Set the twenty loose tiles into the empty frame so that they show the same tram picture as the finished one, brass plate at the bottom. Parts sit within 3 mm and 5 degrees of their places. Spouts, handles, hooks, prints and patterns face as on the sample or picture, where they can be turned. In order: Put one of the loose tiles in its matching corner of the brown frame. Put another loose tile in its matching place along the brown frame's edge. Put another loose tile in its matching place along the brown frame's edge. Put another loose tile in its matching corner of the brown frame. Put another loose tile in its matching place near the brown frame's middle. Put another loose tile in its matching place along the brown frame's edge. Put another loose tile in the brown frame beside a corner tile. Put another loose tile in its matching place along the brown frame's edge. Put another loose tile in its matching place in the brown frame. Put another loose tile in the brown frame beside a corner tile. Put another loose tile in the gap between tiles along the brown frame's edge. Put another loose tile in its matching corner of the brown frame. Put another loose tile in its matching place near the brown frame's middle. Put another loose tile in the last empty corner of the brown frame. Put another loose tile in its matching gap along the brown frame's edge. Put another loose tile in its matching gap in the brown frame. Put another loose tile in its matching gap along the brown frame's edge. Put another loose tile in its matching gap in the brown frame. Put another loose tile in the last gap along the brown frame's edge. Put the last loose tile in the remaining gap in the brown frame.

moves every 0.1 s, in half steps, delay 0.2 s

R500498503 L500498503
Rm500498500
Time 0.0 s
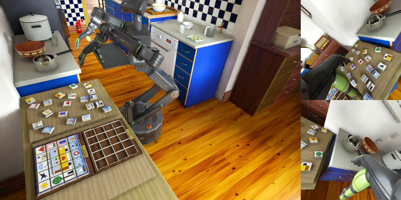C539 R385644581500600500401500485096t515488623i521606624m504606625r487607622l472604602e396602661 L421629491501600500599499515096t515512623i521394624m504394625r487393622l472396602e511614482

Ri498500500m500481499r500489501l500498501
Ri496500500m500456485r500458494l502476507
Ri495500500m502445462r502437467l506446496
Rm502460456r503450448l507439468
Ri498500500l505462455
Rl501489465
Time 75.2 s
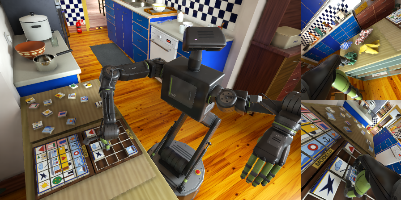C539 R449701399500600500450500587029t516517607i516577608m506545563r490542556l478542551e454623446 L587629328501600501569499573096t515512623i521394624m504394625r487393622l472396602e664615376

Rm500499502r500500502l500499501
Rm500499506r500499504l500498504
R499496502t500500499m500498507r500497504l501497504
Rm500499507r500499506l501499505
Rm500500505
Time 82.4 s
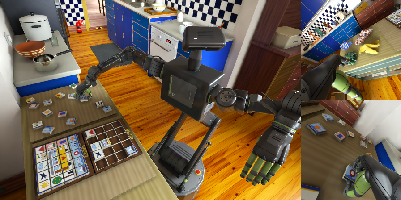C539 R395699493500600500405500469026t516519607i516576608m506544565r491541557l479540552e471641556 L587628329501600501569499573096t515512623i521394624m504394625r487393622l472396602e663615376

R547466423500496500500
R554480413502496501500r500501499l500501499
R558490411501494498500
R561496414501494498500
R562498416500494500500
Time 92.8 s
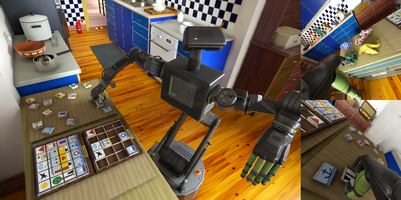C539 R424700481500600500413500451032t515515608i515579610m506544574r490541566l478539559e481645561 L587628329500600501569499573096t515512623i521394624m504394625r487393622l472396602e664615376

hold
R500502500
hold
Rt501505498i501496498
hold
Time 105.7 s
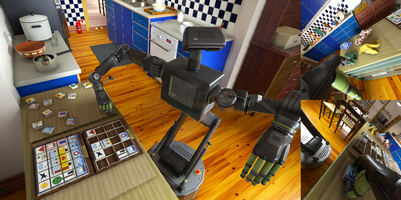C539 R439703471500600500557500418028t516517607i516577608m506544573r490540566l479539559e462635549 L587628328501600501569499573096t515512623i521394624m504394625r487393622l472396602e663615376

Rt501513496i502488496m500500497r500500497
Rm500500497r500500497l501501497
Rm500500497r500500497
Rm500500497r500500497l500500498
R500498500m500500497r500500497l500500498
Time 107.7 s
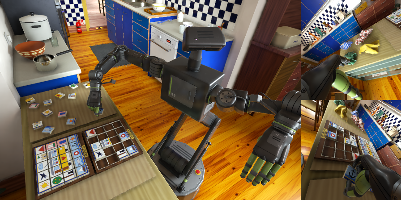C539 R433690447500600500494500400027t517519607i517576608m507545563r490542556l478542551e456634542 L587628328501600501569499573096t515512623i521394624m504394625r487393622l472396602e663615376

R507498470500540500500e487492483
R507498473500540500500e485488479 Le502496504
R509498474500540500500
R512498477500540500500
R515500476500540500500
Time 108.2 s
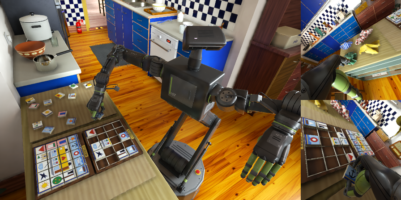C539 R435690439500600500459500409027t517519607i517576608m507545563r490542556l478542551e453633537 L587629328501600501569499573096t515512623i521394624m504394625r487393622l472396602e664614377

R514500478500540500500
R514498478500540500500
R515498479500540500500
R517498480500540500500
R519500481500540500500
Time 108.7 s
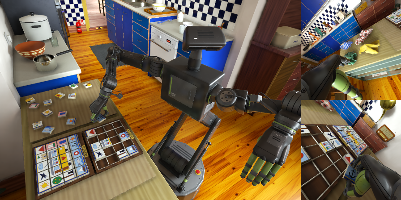C539 R439690433500600500429500430027t517519607i517576608m507545563r490542556l478542551e447631527 L587629328501600501569499573096t515512623i521394624m504394625r487393622l472396602e664614377

R520500483500540500500e478488439
R519500484501540498500
R519498484500540500500
R522498484500540500500
R523498485500540500500
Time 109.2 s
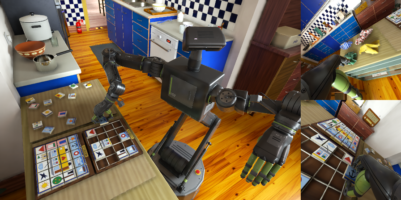C539 R444690429500600500408500460027t517519607i517576608m507545563r490542556l478542551e441629511 L587629328501600501569499573096t515512623i521394624m504394625r487393622l472396602e664615377

R522498487500540500500
R522500487500538500500
R524500488501538498500e498494432
R524498488501540498500e501492431
R526498489502540501500e505484429
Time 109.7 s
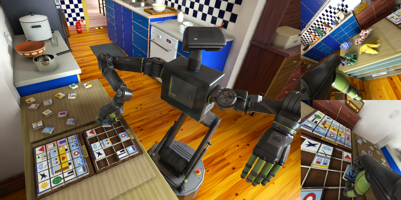C539 R450690425500600500400500495027t517519607i517576608m507545563r490542556l478542551e439629493 L587629328501600501569499573096t515512623i521394624m504394625r487393622l472396602e664615377

R526498489500538500500e510474433
R520498493500532500500e511468448
R516498495500526500500e511470458
R512498497500518500500e509476472
R507498498500512500500e505480484
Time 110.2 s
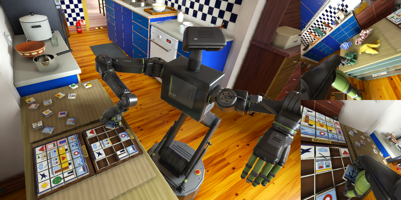C539 R456690422500600500404500527027t517519607i517576608m507545563r490542556l478542551e441623477 L587629328501600501569499573096t515512623i521394624m504394625r487393622l472396602e664615376

R502500501
hold
hold
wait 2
R499498504
hold
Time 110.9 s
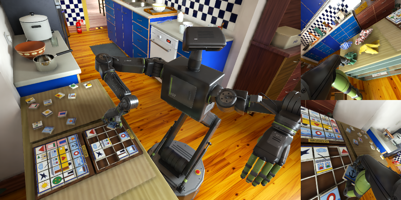C539 R457690422500600500405500532027t517519607i517576608m507545563r490542556l478542551e442620475 L587629328501600501569499573096t515512623i521394624m504394625r487393622l472396602e664615376

R499498504
hold
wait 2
B498496505
B494490515
B489482527
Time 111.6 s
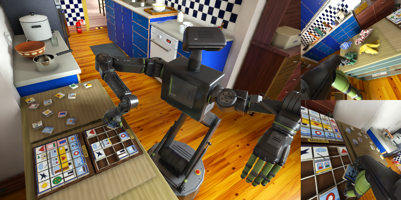C539 R457690422500600500405500532027t517519607i517576608m507545563r490542556l478542551e442620475 L587629328501600501569499573096t515512623i521394624m504394625r487393622l472396602e664615377

B485475538
R500498507 B482469547
B479463556
B477457564
B475453570
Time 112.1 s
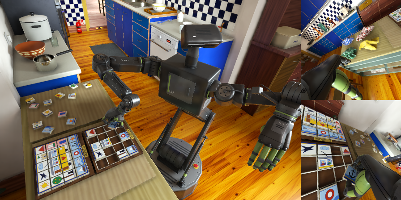C539 R459690422500600500402500520027t517519607i517576608m507545563r490542556l478542551e436621473 L600629346500600501559499581096t515512623i521394624m504394625r487393622l472396602e670614408

B473450575
B472447578
B472446580
B472446580
B472447579
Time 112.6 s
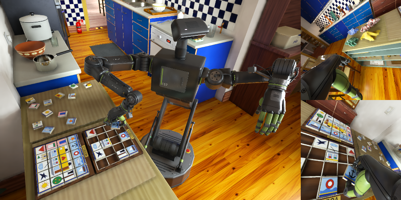C539 R462690423500600500400500492027t517519607i517576608m507545563r490542556l478542551e426621464 L619629387500600501535499594096t515512623i521394624m504394625r487393622l472396602e669614468

B472449577
B474452572
B476456566
B479461558
B482467550
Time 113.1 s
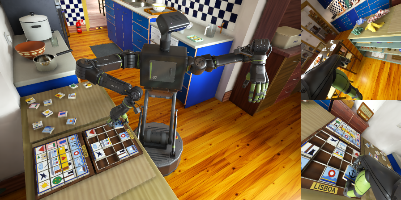C539 R466689424500600500406500465027t517519607i517576608m507545563r490542556l478542551e420621454 L626628434500600501507499600096t515512623i521394624m504394625r487393622l472396602e652615524

B485473541
B488480530
B492488519
B497495508
hold
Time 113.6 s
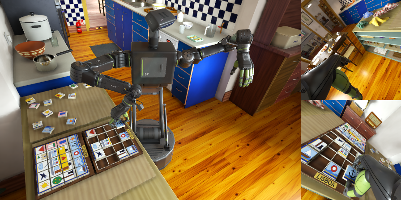C539 R467690425500600500413500450027t517519607i517576608m507545563r490542556l478542551e417621448 L623628460500600501491499600096t515512623i521394624m504394625r487393622l472396602e638615550

hold
hold
hold
hold
R492500501
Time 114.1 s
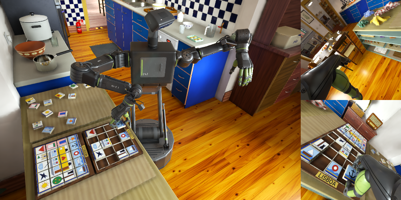C539 R468690425499600500414500450027t517519607i517576608m507545563r490542556l478542551e417621448 L624629460500600501490499600096t515512623i521394624m504394625r487393622l472396602e638615550

R490504500e500492503
R492518501500502500500e504484501
R494530501e508496496
R496526499
R496516499
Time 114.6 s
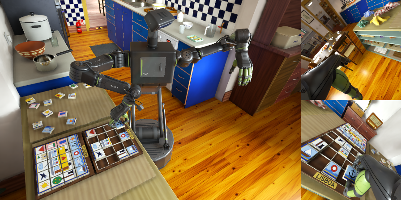C539 R466693425499600500413500451027t517519607i517576608m507545563r490542556l478542551e418619448 L624629461500600501490499600096t515512623i521394624m504394625r487393622l472396602e637615550

R497508500
hold
hold
hold
hold
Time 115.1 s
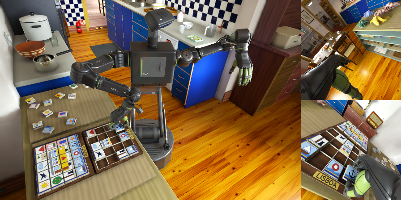C539 R466696425499600500413500451027t517519607i517576608m507545563r490542556l478542551e418621448 L624629461500600501490499600096t515512623i521394624m504394625r487393622l472396602e637614550

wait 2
R503502500
R507508500
R507512500500498500500
R504514498
R501514498
R499512502t501509498i501491498
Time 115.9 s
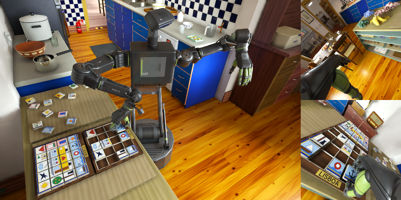C539 R467698425499600500413500450027t517519607i517576608m507545563r490542556l478542551e420622447 L624629461500600501490499600096t515512623i521394624m504394625r487393622l472396602e637614550

Rt500503499i500497499
Rt499499500i500501500
Rt500497501i500503501
Rt500497502i500503502
hold
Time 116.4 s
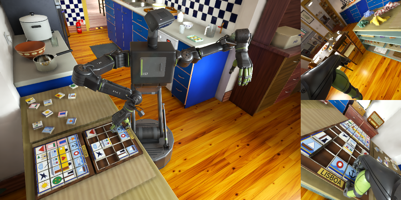C539 R468700425500600500413500450028t516518607i516577608m507545563r490542556l478542551e420623446 L624629461500600501490499600096t515512623i521394624m504394625r487393622l472396602e637614550

Rt499498501m500499503r500499502l500499501
Ri499500500m500499506r500497503l500498504
Rm500500506r500499506l500499503
Rm500500505
Rl501500502
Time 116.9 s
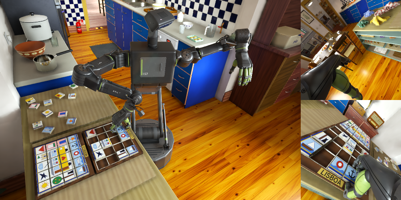C539 R468700425499600500414500450032t516514609i516580610m507544567r490540559l478540554e420623446 L624629461500600501490499600096t515512623i521394624m504394625r487393622l472396602e637614550

hold
hold
R497490500l500500501
R493478500
R473468503m500500501r500499501l500500502
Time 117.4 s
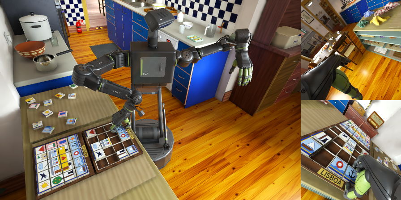C539 R468699424499600500413500450033t516514609i515580610m507544571r490541563l479540556e420623446 L624629461500600501490499600096t515512623i521394624m504394625r487393622l472396602e637614550

R448466504500498500500m500500502r500500502l500499502
R416470505500496500500m500500503r500500502l501499502e421484553
R394478509501496498500r500500502l500500501e403488575
R386488513501494498500l500500501e396502590
R385496515500494500500l500500501e402516599
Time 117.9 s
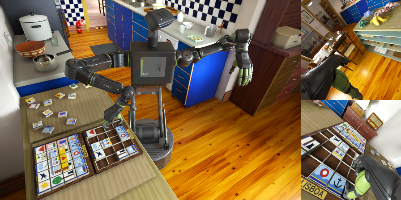C539 R451692425500600500415500448033t516514609i515580609m506544573r490541565l479539559e403619458 L624629461500600501490499600096t515512623i521394624m504394625r487393622l472396602e637614550

R385500517499494502500r500500501e409526610
R386500520500496500500
R387500521500496500500
R386500523500494500500
R385500527500494500500
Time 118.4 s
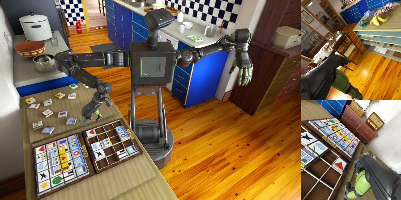C539 R421691430500600500417500444033t516514609i515580609m506544574r490540566l478539560e381627489 L624629461500600501490499600096t515512623i521394624m504394625r487393622l472396602e637615550

R387500531500496500500
R389500532499496502500
R391500534499494502500
R393500538500494500500
R392500539500494500500
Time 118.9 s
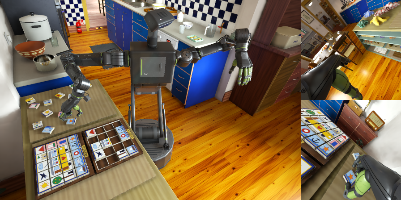C539 R391691439500600500420500440033t516514609i515580609m506544574r490540566l478539560e376643523 L623628461500600501490499600096t515512623i521394624m504394625r487393622l472396602e638615550

R393500540e521532580
R396500543499494502500e523528567
R397500546499494502500e523524559
R399500550502494501500e520514550
R400498551502494501500e518508540
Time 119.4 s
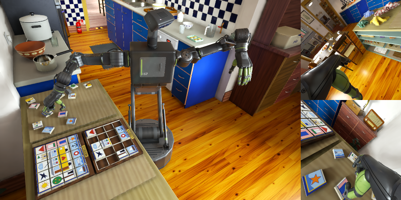C539 R362691451500600499423500436033t516514609i515580610m506544574r490540566l478539560e382651544 L623628461500600501490499600096t515512623i521394624m504394625r487393622l472396602e638615550

R401498554500494500500e515506531
R401500556499496502500e512506524
R403500558499496502500e509502519
R405500562500494500500e506500512
R406502563502494501500e504502505
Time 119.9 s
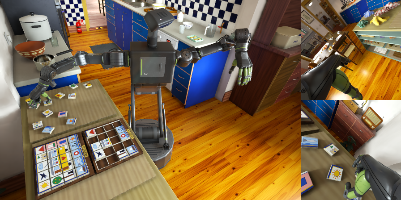C539 R335691466500600500426500432033t516514609i515580610m506544574r490540566l478539560e386652551 L623628461500600501490499600096t515512623i521394624m504394625r487393622l472396602e638615550

R408508564500494503500
R414514563
R427518555499496502500
R444522543
R465522527502498501500
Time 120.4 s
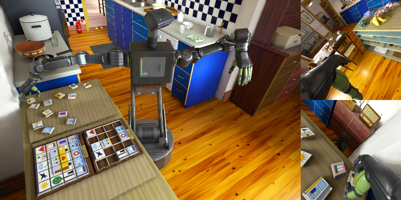C539 R312694483500600499430500429033t515514609i515580610m506544574r490540566l478539560e385653550 L623628461500600501490499600096t515512623i521394624m504394625r487393622l472396602e638615550

R485518514
R495508504
hold
hold
hold
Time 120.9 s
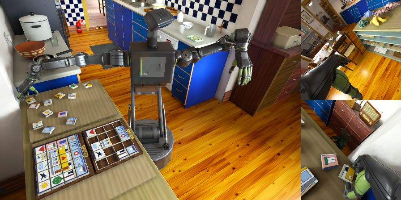C539 R307698487500600500430500428033t515514609i515580610m506544574r490540566l478539560e384653548 L623628461500600501490499600096t515512623i521394624m504394625r487393622l472396602e638615550

hold
hold
R505498496
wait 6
R503502492500496500500
R507506488500494500500
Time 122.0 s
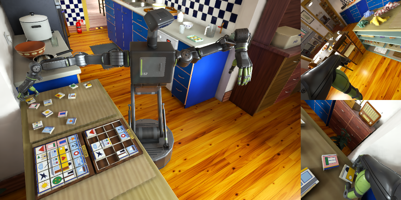C539 R307698487500600500430500428033t515514609i515580610m506544574r490540566l478539560e384653548 L623628461500600501490499600096t515512623i521394624m504394625r487393622l472396602e638615550

R507508488
R504510491500498500500
R502510494500498500500
R501510498
R501506498
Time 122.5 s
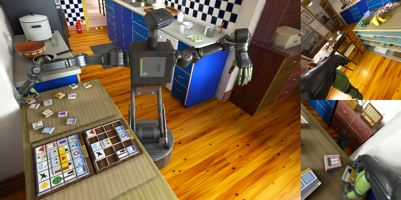C539 R308701485500600500433500426033t515514609i515580610m506544574r490540566l478539560e384654547 L623628461500600501490499600096t515512623i521394624m504394625r487393622l472396602e638615550

hold
hold
Rt501504497i501495498
Rt501505497
hold
Rt499500501i500499500
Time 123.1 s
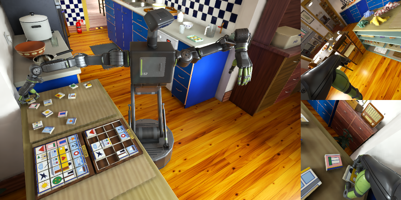C539 R308702485500600500433500426028t516517607i516577608m506544574r490540566l478539560e384655547 L623628461500600501490499600096t515512623i521394624m504394625r487393622l472396602e638615550

Rt499504500i500495499m500500498r500500498l501500498
Rt500509499i501491497m500500497r500500497
Rt501511498i501490497m500500497r500500497l501500497
Rt502513496i502488496m500500497r500500497
Rm500500497r500500497l501500497
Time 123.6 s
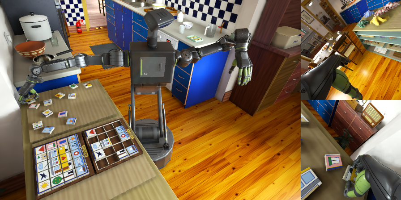C539 R308702485500600500433500426027t516518607i516576608m507544571r490540564l479539557e384655547 L623628461500600501490499600096t515512623i521394624m504394625r487393622l472396602e638615550

Rm500500497r500500497
Rm500500497r500500497l500500498
R501496498t500512497m500500497r500500497l500500498
R501488498
R504478498m500500497r500501498l500501498
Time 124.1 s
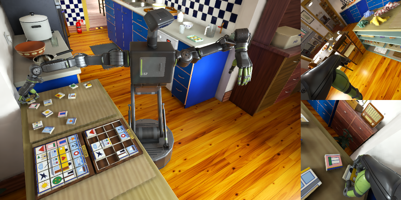C539 R308702485500600500433500426026t517518607i516576608m507544566r490540559l479539554e384655547 L623628461500600501490499600096t515512623i521394624m504394625r487393622l472396602e638615550

R519464491500496500500
R536454485500492500500
R563456472500484500500m500501499r499501499l500501499e513498527
R585464463500480500500e514504528
R596476457500478500500e515508526
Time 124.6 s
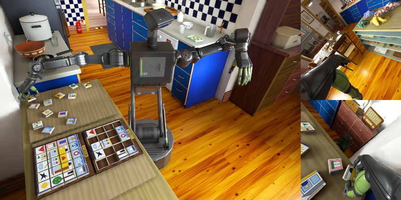C539 R315693481500600500438500422026t517518607i516576608m507544563r490541557l479540552e385653551 L623628461500600501490499600096t515512623i521394624m504394625r487393622l472396602e638615550

R599488456500476500500r500501499l500501499
R600496455501474498500
R600500455501474498500
R600500455501476498500e505506506
R600500455498476499500e503508500
